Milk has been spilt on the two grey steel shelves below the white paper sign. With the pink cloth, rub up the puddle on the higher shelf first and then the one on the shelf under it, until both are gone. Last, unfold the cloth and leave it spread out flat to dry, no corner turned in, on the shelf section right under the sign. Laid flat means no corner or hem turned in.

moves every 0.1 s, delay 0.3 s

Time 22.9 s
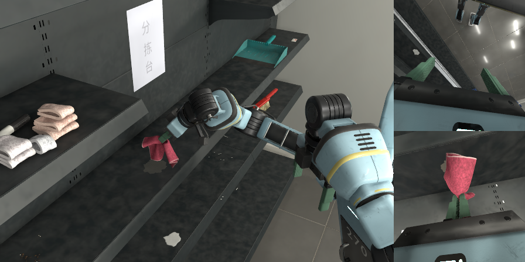C534 R473674500442576530454501411004e548676530 L567653417499600500526500403110e587628348

hold
hold
hold
hold
hold
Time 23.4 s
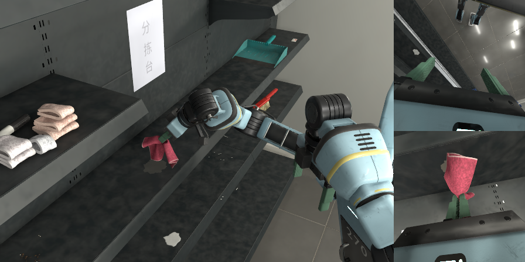C534 R473674500442576530454501411004e548676530 L567653417499600500526500403110e587628348

hold
hold
hold
hold
hold
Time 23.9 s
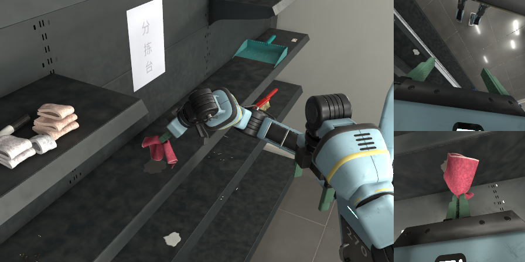C534 R473674500442576530454501411004e548676530 L567653417499600500526500403110e587628348

hold
hold
hold
hold
hold
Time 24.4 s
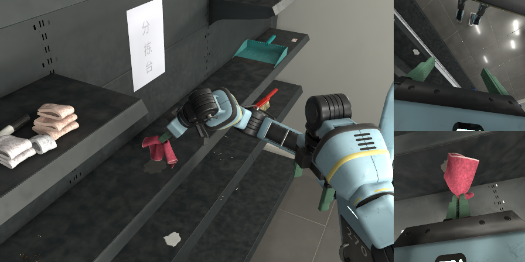C534 R473674500442576530454501411004e548676530 L566653417499600500526500403110e586629348

hold
hold
hold
hold
hold
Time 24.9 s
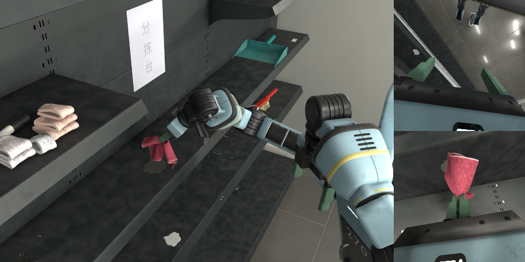C534 R473674500442576530454501411004e548676530 L566653417499600500526500403110e586629348

hold
hold
hold
hold
hold
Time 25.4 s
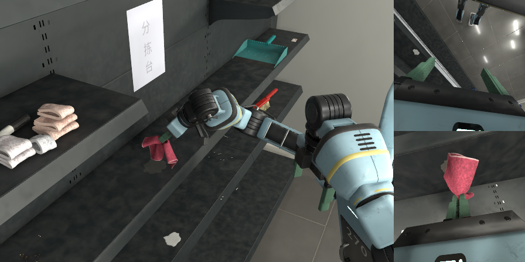C534 R473674500442576530454501411004e548676530 L566653417499600500526500403110e586629348

hold
hold
hold
hold
R511501494500499500500e505495506
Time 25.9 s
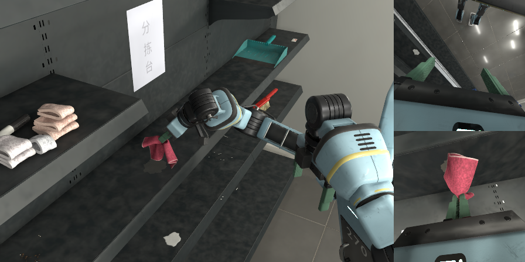C534 R473674500442576530454501411004e548676530 L566653417499600500526500403110e586629348

R523503488e510492512
R534504482500499501500e512489513
R541506477500499500500e513485512
R544509474500498500500e512483509
R543516475e510485507
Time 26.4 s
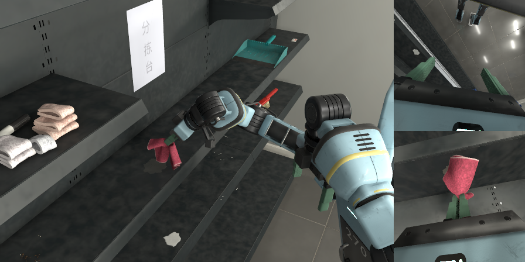C534 R479675496441575530455500411004e551674532 L566653417500600500526500403110e586629348

R539524478500499499500e509488507
R535532481e506493505
R500500500500500500500e500499501 L500500500
Re498501499
hold
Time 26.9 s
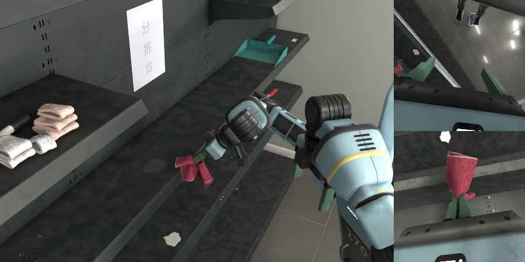C534 R501684483440574529458500409004e557667537 L566653416500600500526500403110e586629348

hold
hold
hold
hold
hold
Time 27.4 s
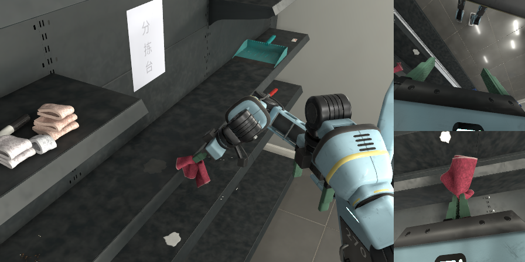C534 R499682484440574529457500410004e557666537 L567653416499600500526500403110e586629348

hold
hold
hold
hold
hold
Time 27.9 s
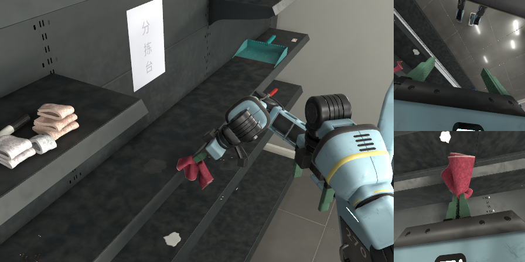C534 R499682484440574529457500410004e557666537 L566653416499600500526500403110e586629348

hold
hold
hold
hold
hold
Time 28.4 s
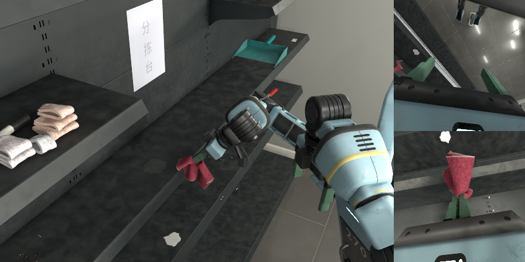C534 R499682484440574529457500410004e557666537 L566653416499600500526500403110e586629348

hold
hold
hold
hold
hold
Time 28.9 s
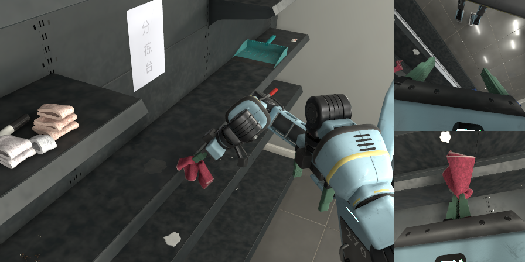C534 R499682484440574529457500410004e557666537 L566653416499600500526500403110e586629348

hold
hold
hold
hold
hold
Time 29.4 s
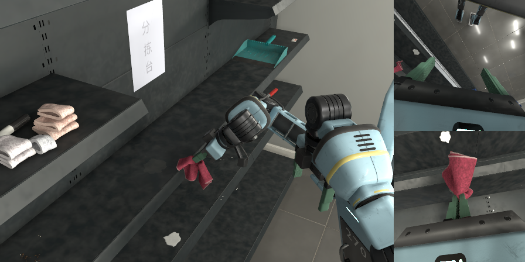C534 R499682484440574529457500410004e557666537 L566653416499600500526500403110e586629348

hold
hold
hold
hold
hold
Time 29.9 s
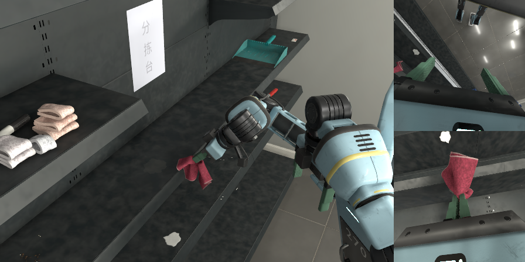C534 R499682484440574529457500410004e557666537 L566653416499600500526500403110e586629348

hold
hold
hold
hold
hold
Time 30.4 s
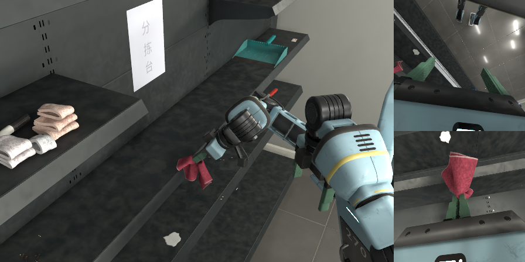C534 R499682484440574529457500410004e557666537 L566653416499600500526500403110e586629348

hold
hold
hold
hold
hold
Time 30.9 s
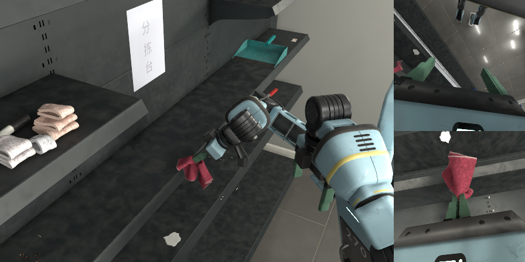C534 R499682484440574529457500410004e557666537 L566653416499600500526500403110e586629348

L494500489e506495490
L489500477e508495481
L488500473e505499480
L489501477
L493500488
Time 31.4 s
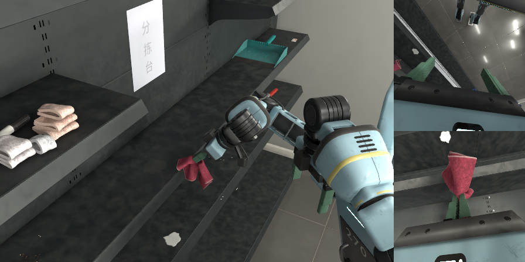C534 R499682484439574529457500410004e557666537 L565653413499600500526500403110e587628346

L498500497
hold
hold
hold
hold
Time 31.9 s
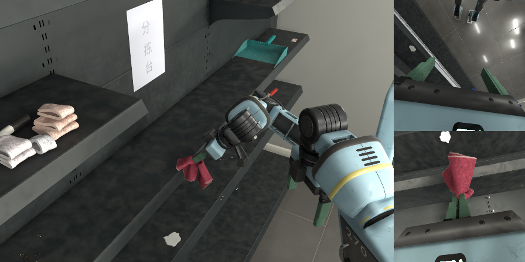C534 R499682484440574529457500410004e557666537 L561653406499600500526500403110e588629340

hold
hold
hold
hold
R508508495
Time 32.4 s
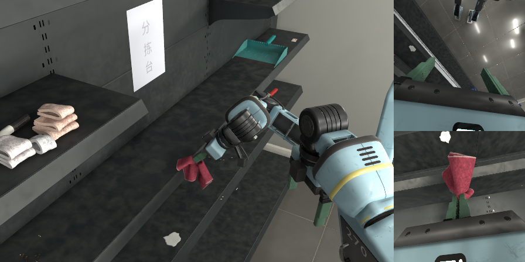C534 R499682484440574529457500410004e557666537 L561653406499600500526500403110e588629340

R516518490e500500501
R519531488e501503503
R519541489499499499500
R512548493
R504552497
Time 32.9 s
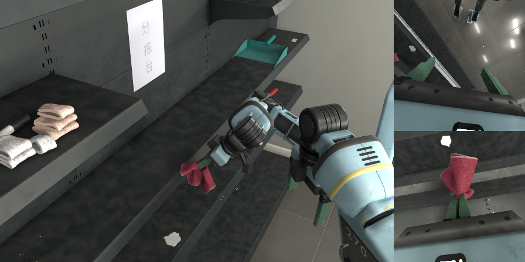C534 R504687481439574529457500410004e557666537 L561653406499600500526500403110e588629340

R501553499500500498500
R501552500
R500552500499500499500
R500552500
R499552500499500499500e498516499
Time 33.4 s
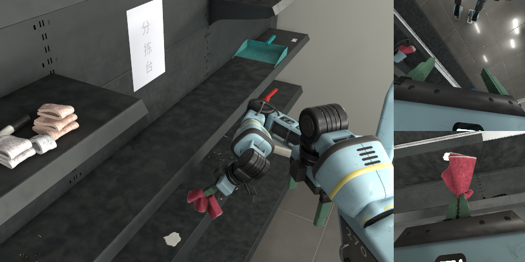C534 R508714479441575528458501409004e556675539 L561653406499600500526500403110e588629340

R498552501e498515499
R495551504499500499500e499516499
R491550508
R482544514
R475539519500500500500
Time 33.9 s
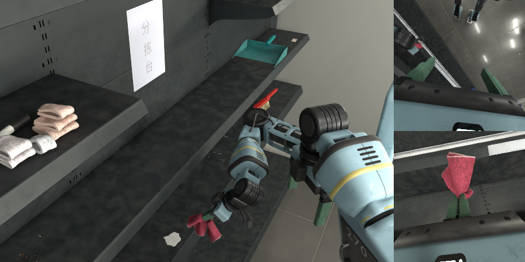C534 R507743479442577527458500409004e555685538 L561653406499600500526500403110e588629340

R469530525500501500500
R464521529
R461514532500501501500
R460511533
R460513531500501501500
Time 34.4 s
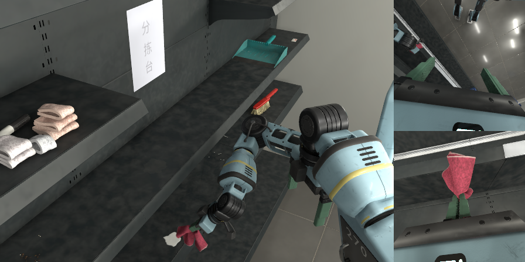C534 R495765490443577528457501410004e556692539 L561653406499600500526500403110e588629340

R462517526500501501500e492503491
R471528509500501501500e485509482
R480537491e480517474
R487536481
R489527481500500501500
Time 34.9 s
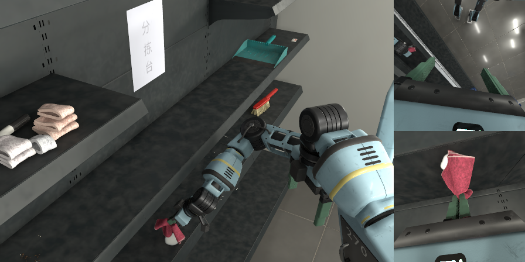C534 R474774506442576530455501411004e556694538 L561653406499600500526500403110e588629340

R492523485
R496523491
R498518495
R499513497
R499508499
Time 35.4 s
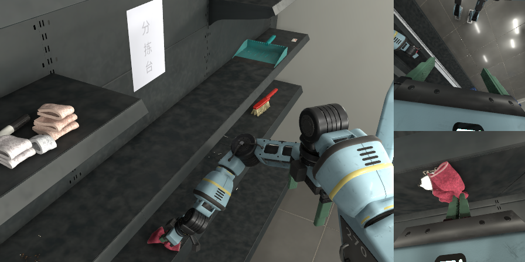C534 R468791498441575530455500411004e547703525 L561653406499600500526500403110e588629340

hold
R500500500
hold
hold
hold
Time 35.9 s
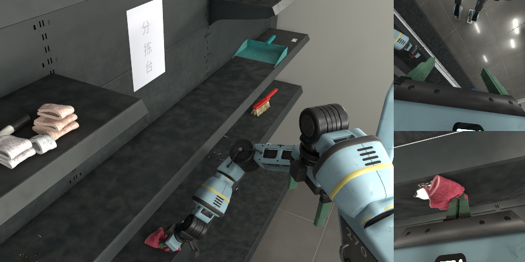C534 R468796497441575530455500411004e546707521 L561653406499600500526500403110e588629340

R499501498
R500502497
R507502501
R515502507
R518502517
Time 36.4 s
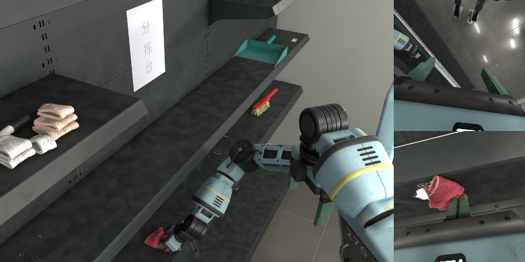C534 R467796496441575530455500411004e546707521 L561653406499600500526500403110e588629340

R516502524
R508503526
R499503522
R491503511
R484503498
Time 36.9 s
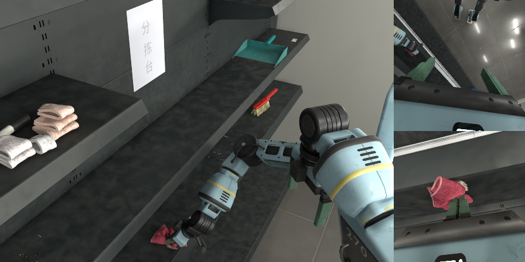C534 R474796503441575529455500411004e550706528 L561653406499600500526500403110e588629340

R482503484
R484502476
R492502475
R501502479
R510502490
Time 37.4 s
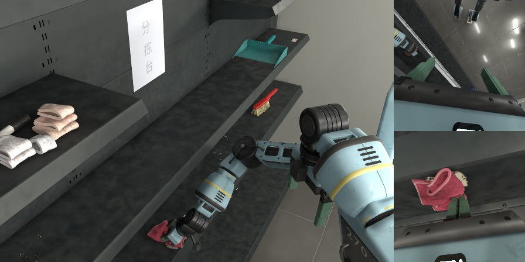C534 R468796503441575530455500411004e549706526 L561653406499600500526500403110e588629340

R516502503
R518503516
R516503525
R508503526
R500503522
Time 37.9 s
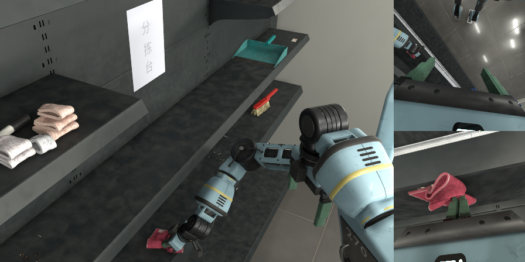C534 R471796498441575529455500411004e547707523 L561653406499600500526500403110e588629340

R491503511
R484503499
R482503485
R484503476
R492502474
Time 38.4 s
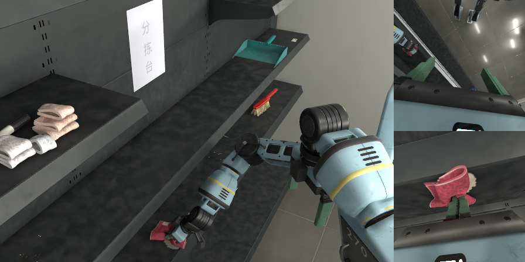C534 R472796507441575530455500411004e551706530 L561653406499600500526500403110e588629340

R501502478
R509502490
R516503503
R518503517
R516503525
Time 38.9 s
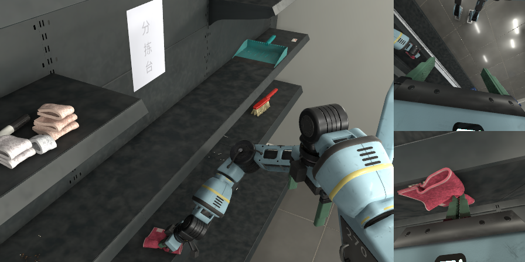C534 R468796497441575530455500411004e546708521 L561653406499600500526500403110e588629340

R509503526
R500503522
R491503511
R485503499
R482503485
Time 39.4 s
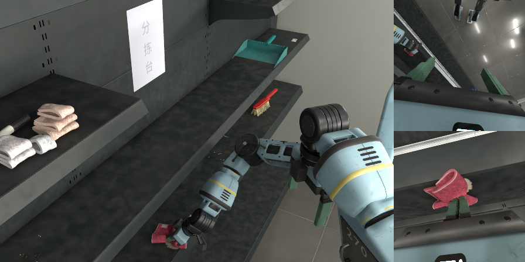C534 R474796506441575529455500411004e551706529 L561653406499600500526500403110e588629340

R484503476
R492503474
R501503478
R510503490
R517503503
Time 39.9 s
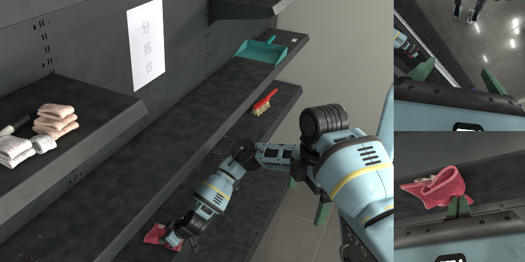C534 R467796501441575530455500411004e548708524 L561653406499600500526500403110e588629340

R518503517
R516503525
R509503526
R502503522
R499503514
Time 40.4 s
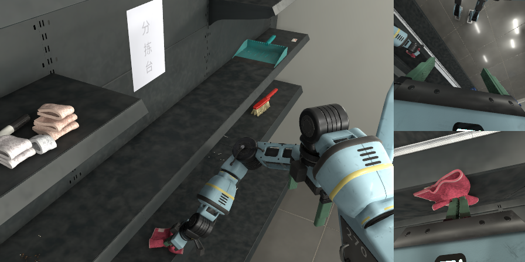C534 R473796501441575529455500411004e549708526 L561653406499600500526500403110e588629340

hold
hold
hold
R500503502
R501495501
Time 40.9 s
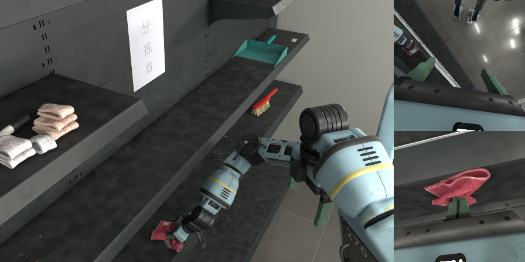C534 R474796508441575529455500411004e552706531 L561653406499600500526500403110e588629340

R504485501
R508472500
R513461499
R518457494
R523460487500500499500
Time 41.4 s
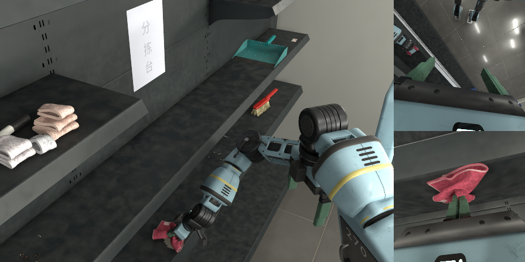C534 R475792508441575530455500411004e553705533 L561653406499600500526500403110e588629340

R528467480500499499500
R532474475500499498500
R535478472
R535479471500499499500
R533482473500499499500e496494498
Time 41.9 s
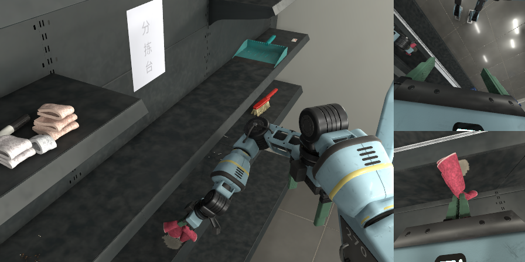C534 R488771501442576528456500410004e560696541 L561653406499600500526500403110e588629340

R529485476500499498500
R523488480
R517491485
R510495491
R504498496
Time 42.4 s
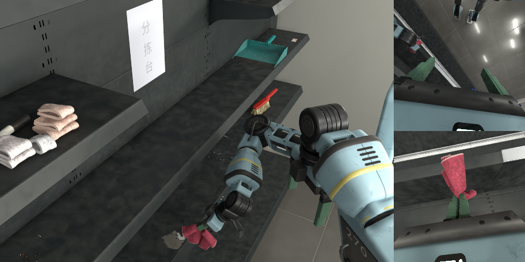C534 R505761486443578527458500409004e559694541 L561653406499600500526500403110e588629340

hold
hold
hold
hold
hold
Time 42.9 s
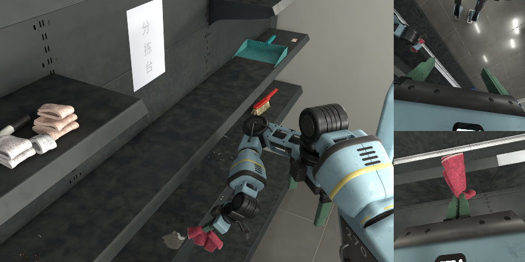C534 R508759483443578527457501410004e557694540 L561653406499600500526500403110e588629340

hold
hold
hold
hold
hold
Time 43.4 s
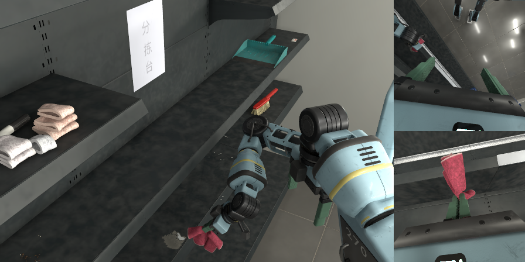C534 R508759483443578527457501410004e557694540 L561653406499600500526500403110e588629340

hold
hold
hold
hold
hold
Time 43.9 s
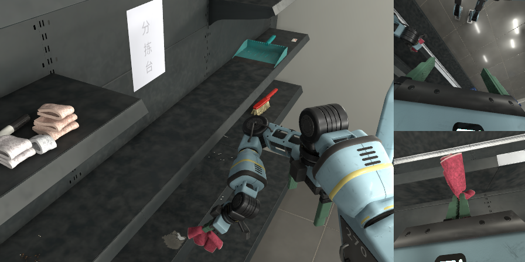C534 R508759483443578527457501410004e557694540 L561653406499600500526500403110e588629340

hold
hold
hold
hold
hold
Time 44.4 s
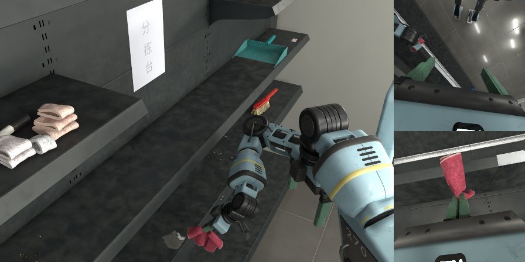C534 R508759483443578527457501410004e557694540 L561653406499600500526500403110e588629340

hold
hold
hold
hold
hold
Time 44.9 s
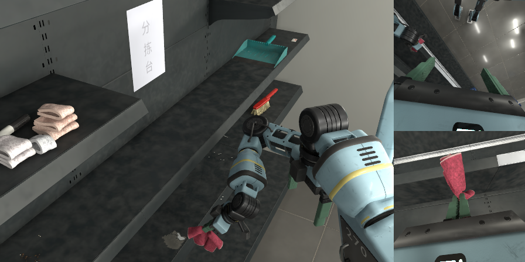C534 R508759483443578527457501410004e557694540 L561653406499600500526500403110e588629340

hold
hold
R493503510
R485507520
R478511531500501501500
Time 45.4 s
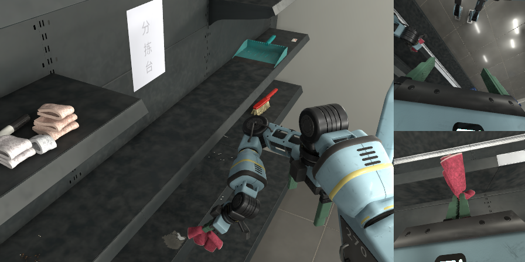C534 R508759483443578527457501410004e557694540 L561653406499600500526500403110e588629340

R473514538
R470515541500501502500
R470515540
R471518538500501501500
R471522533500501501500
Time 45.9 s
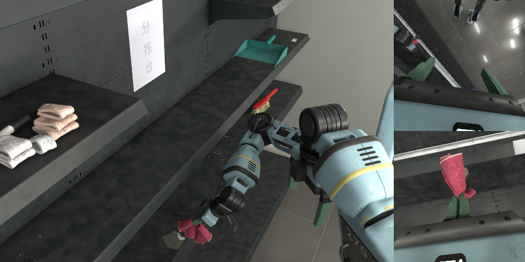C534 R498764498443577528456501410004e563693545 L561653406499600500526500403110e588629340

R477532514e486507488
R483540493500500501500e478514479
R487536482
R490529481
R493525485
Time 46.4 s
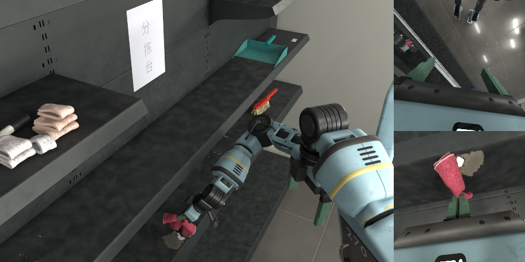C534 R484778513442576529455500411004e564695545 L561653406499600500526500403110e588629340

R496522490
R498519495
R499514497
R500507498
hold
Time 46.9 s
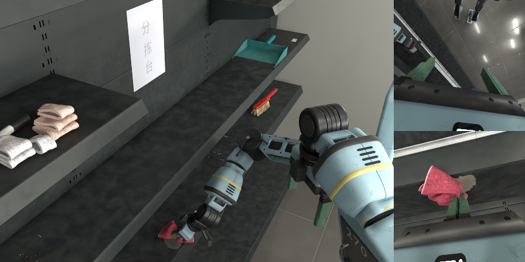C534 R479793505441576529455500411004e555704534 L561653406499600500526500403110e588629340

hold
hold
hold
hold
hold
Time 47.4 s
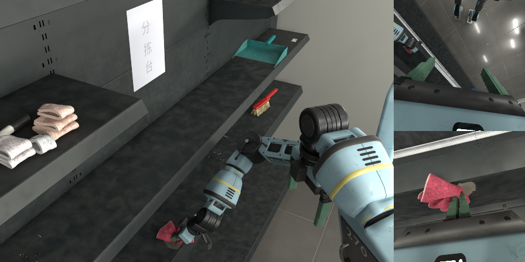C534 R479796505441576529455500411004e554706532 L561653406499600500526500403110e588629340

R500501500
R500502500
R503503502
R509503505
R514503511
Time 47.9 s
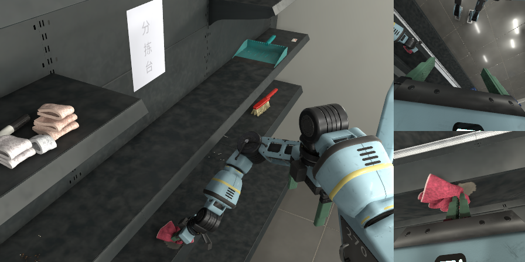C534 R479796505441576529455500411004e554706532 L561653406499600500526500403110e588629340

R516503518
R511503522
R504503521
R497503514
R491503504
